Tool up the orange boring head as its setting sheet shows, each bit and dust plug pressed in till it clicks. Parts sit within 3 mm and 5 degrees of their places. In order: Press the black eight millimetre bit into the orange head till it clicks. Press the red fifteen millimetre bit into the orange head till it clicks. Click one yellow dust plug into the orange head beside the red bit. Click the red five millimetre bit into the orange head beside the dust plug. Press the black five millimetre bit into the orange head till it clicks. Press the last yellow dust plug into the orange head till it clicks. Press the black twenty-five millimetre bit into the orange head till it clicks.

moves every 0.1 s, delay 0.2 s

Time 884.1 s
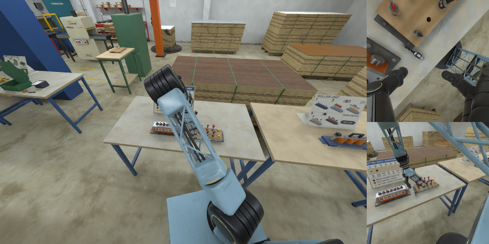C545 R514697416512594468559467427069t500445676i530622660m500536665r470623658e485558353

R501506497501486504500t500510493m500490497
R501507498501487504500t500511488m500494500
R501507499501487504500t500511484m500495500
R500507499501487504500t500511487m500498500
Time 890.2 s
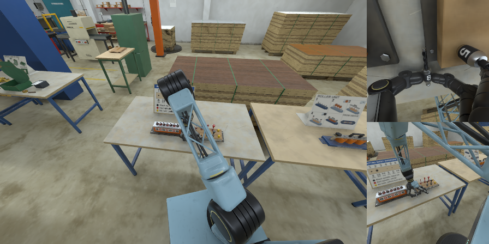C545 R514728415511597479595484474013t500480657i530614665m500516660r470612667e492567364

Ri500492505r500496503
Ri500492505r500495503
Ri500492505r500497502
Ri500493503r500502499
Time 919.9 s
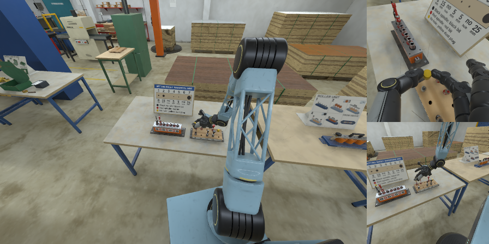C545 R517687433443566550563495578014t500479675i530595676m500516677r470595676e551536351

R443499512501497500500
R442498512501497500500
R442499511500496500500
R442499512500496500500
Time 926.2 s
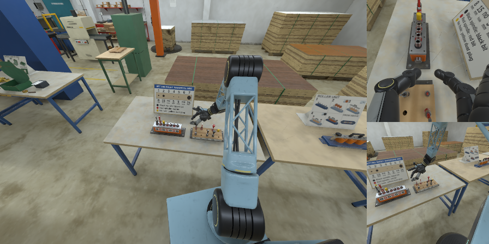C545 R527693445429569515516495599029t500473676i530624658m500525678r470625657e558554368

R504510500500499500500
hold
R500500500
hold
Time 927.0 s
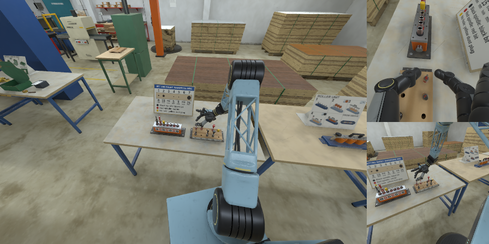C545 R533697445429569513513495599029t500473676i530622659m500525678r470625657e561557370

R500521501
R501528500t500502500m500499500
R500532499t500505500m500496500
R500531500e507521512
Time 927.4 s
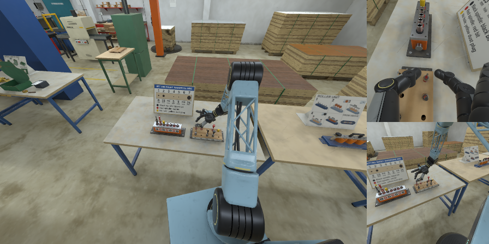C545 R533703446429569513513495599029t500473676i530622659m500525678r470625657e561562373

R500524500t500505500m500496500e506517509
R501516500t500505500m500496500e504511506
R501507500t500505500m500496500e501504503
Rt500499500m500496500e500501501
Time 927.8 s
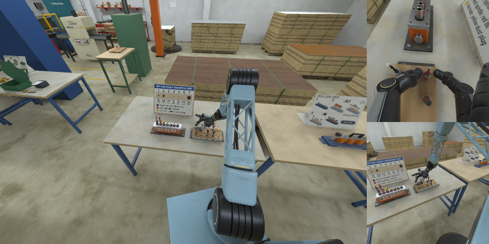C545 R533714445429569513513495599021t500478676i530622659m500521678r470625657e563569377

Rt500501500m500500501
R500500500t500509496i500501499m500487495r500497503
Rt500519492i500497502m500474488r500493506
Rt500525488i500493505m500465481
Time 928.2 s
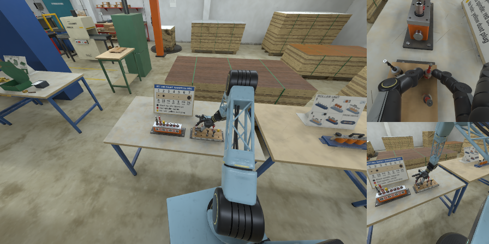C545 R533715445429569513513495599016t500479676i530622659m500519678r470625657e563569378

Ri500492506r500492506
Ri500494504r500492506
Rt500523490i500498502r500492506
R500495500r500492505
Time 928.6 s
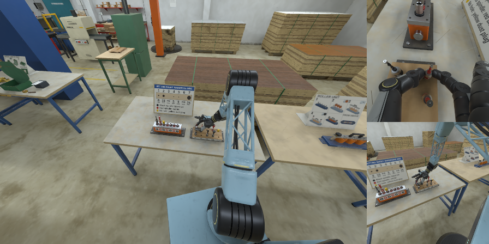C545 R533715445429569513513495599013t500481675i530609670m500517677r470616664e563569378

R500489500i500502499r500492505
R498476500r500492505
R495463500r500492505
R483457500500501500500m500466482r500492505e487468481
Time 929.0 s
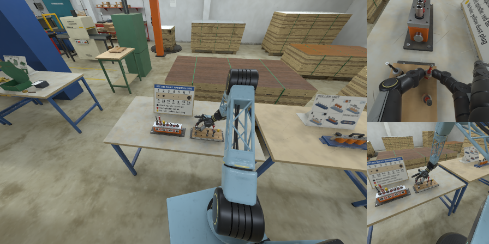C545 R532711445429569513513495599013t500482675i530609670m500517677r470606671e562566376

R467461499499502500500e482470481
R453470500499503500500
R447479500500503500500
R444484499500503500500
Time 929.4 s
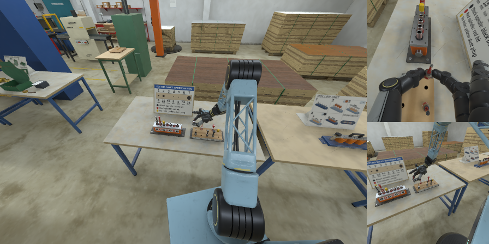C545 R518695445430570515516495599012t500482675i530607671m500517677r470598675e555554368

R444486499500503500500
R444485500500504500500e477487490
R444485499500504500500
R444485499500504500500
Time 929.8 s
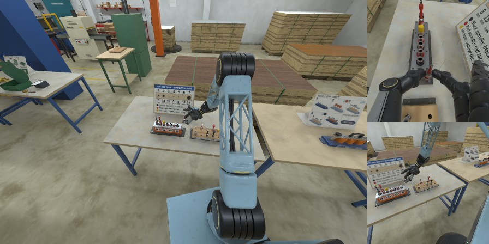C545 R499690445431570518520495598012t500482675i530607671m500517677r470598675e544548364

R443485500501504500500
R445490499501504500500
R451498499500503500500
R464507500500502500500
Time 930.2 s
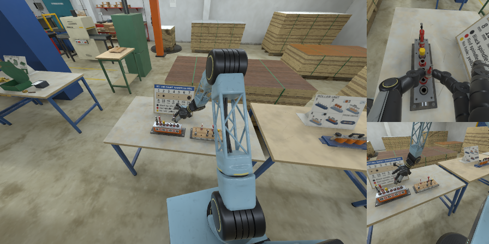C545 R476684446432570522526495596012t500482675i530607671m500517677r470598675e534545360

R480514500
R495513500
hold
hold
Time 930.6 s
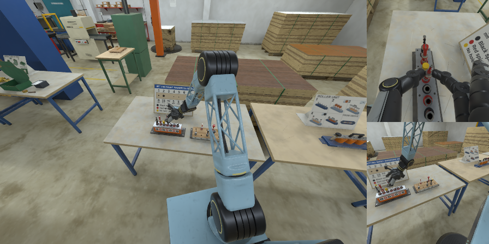C545 R466689445432570523527495596012t500482675i530607671m500517677r470598675e529548362

hold
hold
R499502500e504502502
R499505500
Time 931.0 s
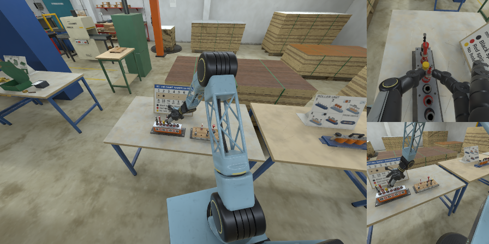C545 R466689445432570523528495596012t500482675i530607671m500517677r470598675e529548362

R499507500500501500500
R500507500
R499507499
R500507499
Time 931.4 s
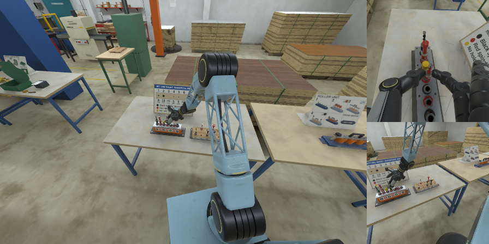C545 R465691445433570524528495596012t500482675i530607671m500517677r470598675e530549364

hold
R501502500
hold
hold
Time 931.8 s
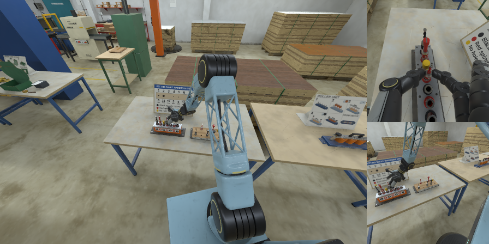C545 R465693445432570524528495596012t500482675i530607671m500517677r470598675e530550365

R500506500
R500510500
R500513500
R501512500
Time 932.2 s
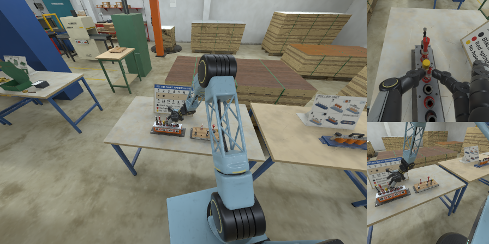C545 R465694445432570524528495596012t500482675i530607671m500517677r470598675e530551366

R501512500500500500500
R500512500
R501510500
hold
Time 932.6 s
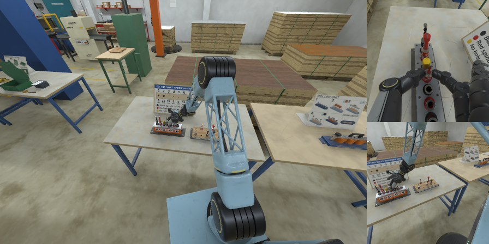C545 R465696446432569524528494596012t500482675i530607671m500517677r470598675e531553367

hold
R501505500t500512496i500501500m500482493
R501501500t500501500m500499500
R500500500t500499500m500500501
Ri500500501m500500499
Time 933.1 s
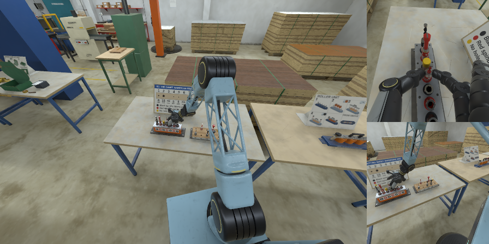C545 R465696445432569524528495596014t500481675i530607671m500518677r470598675e531552367

Rt500499499i500498502m500500499
Ri500498501m500500499
Rt500495500i500501499m500504500r500502499
Rt500493500i500511493m500506500r500514492
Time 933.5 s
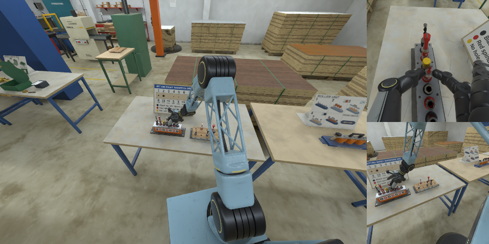C545 R465696445432570524528495596018t500479675i530605672m500520677r470598675e531552366

R501496500t500493501i500514490m500506501r500515491
R500489500t500496501i500513490m500503501r500513491
R507480498499501499500i500510492r500507495
R519475494498503497500i500507494r500513489
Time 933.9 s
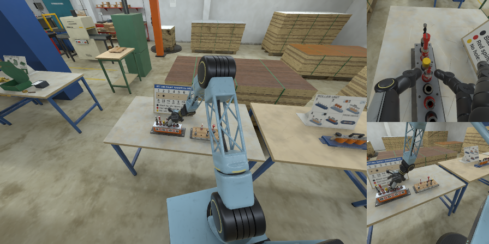C545 R466694445432570524528495596030t500473675i530617663m500526678r470611668e530551365

R535479490498505494500
R547491486497507492500
R555503485496509491500r500508492
R557507484496509491500r500505496
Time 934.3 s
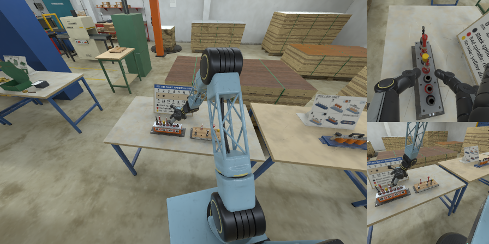C545 R481687441440576527536495593030t500472676i530624658m500526678r470619662e532542357

R557507483496509491500r500505496
R557506483496509491500r500505496e507488487
R557507484495509490500e506490488
R557507484495509490500
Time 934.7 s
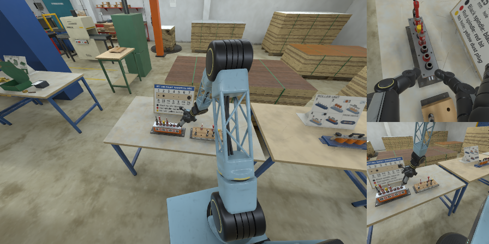C545 R504690434453583530547495588030t500472676i530624657m500526678r470624658e535536351

R555507484495509490500
R551507486496509491500
R540510489497507493500
R524515494498504495500
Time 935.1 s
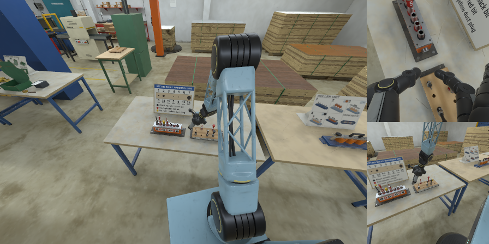C545 R523692429466589530556494582030t500472676i530624657m500526678r470625657e537533347

R510514497
R502508499
hold
hold
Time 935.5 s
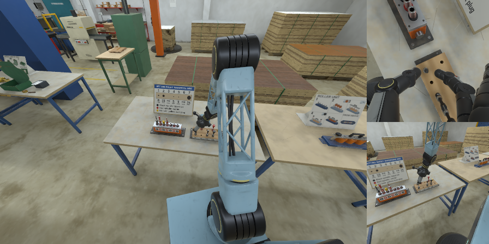C545 R530697427471591529559493581030t500472676i530624657m500526678r470625657e537534349

hold
R500505501
R500511501
R500520501e509512515
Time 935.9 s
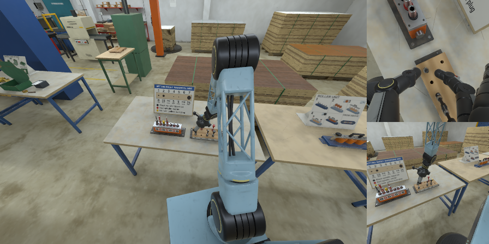C545 R530697427471591529559493581030t500472676i530624657m500526678r470625657e537535350

R500528500t500502500m500498500e512516519
R500531500t500505500m500495500e512519522
R500531500t500505500e510520521
R499523500t500505500m500495500e508516516
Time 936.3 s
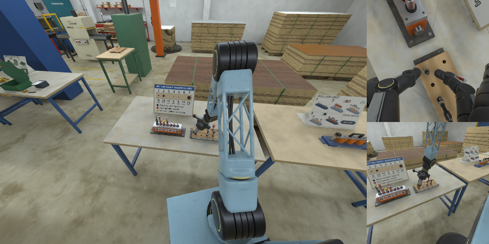C545 R530707428471591529559493581027t500474676i530624657m500524678r470625657e540541357

R501516499t500505500m500495500e506511510
R500507500t500505500m500495500e503505505
R500502500t500505500m500495500
Rt500504498m500493497r500499501
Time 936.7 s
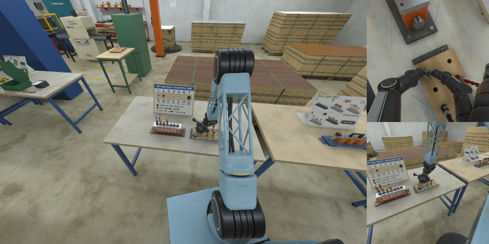C545 R529714428471591529559493581017t500479676i530624657m500519678r470625657e543546362

Rt500513494i500495504m500479490r500495504
Rt500521490i500493506m500466482r500493506
Rt500523489i500493506m500465481r500493506
Rt500523489i500492506r500492506
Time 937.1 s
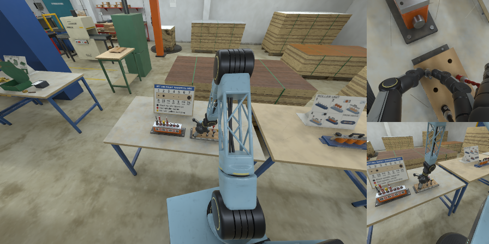C545 R529715428471591529559493581013t500481675i530620661m500517677r470620661e543546362

Ri500492506r500492506
Ri500492506r500492506
R500495500i500492505r500492505
R500488500i500492505r500492505
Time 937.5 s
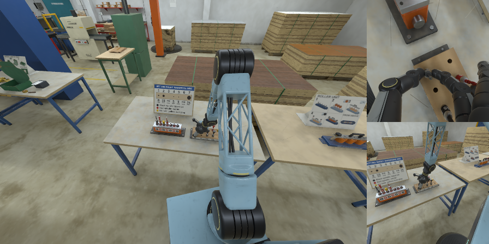C545 R529715428471591529559493581013t500481675i530612667m500517677r470612667e543546362

R500474500r500493504
R499459500i500493504r500492504
R489452503500499500500
R474456507r500494503
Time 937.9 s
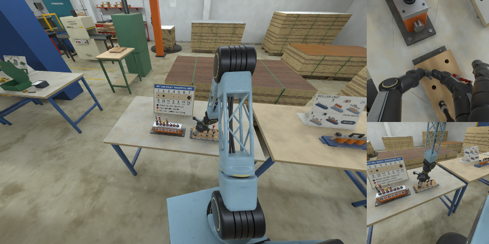C545 R529705428471591529559493581013t500481675i530604672m500517677r470603672e540539355

R457469512499498500500i500497501r500494503
R447481515499497500500
R443488517500496500500i500498501e468503497
R442491517500496500500i500496501e469505498
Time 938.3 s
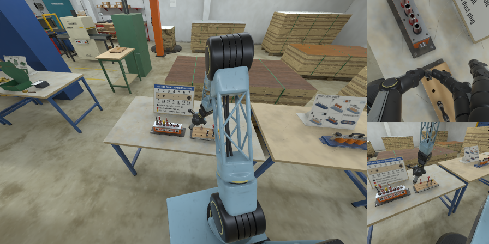C545 R515691432470591528557494582013t500481675i530598675m500517677r470596676e528533347

R446491516e470506498
R451492513501498500500e472506498
R457492512501498500500e471506497
R463494511500498500500e464509495
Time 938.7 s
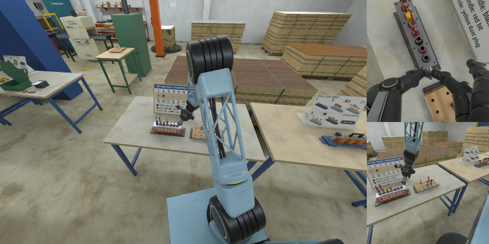C545 R493688438469591527553494584013t500481675i530594676m500517677r470595676e515536346

R466495510500498500500e457512493
R468496508501498500500e453514491
R472498507501498500500e457515492
R481505506e473514498
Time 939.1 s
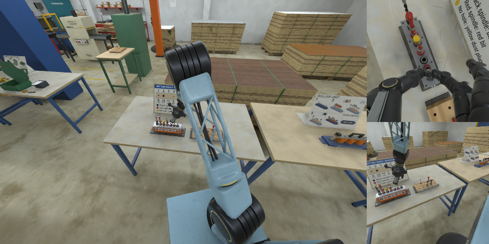C545 R477685443468591526551493586013t500481675i530594676m500517677r470595676e499540343

R490510504e488510504
R498507502
hold
R500500499
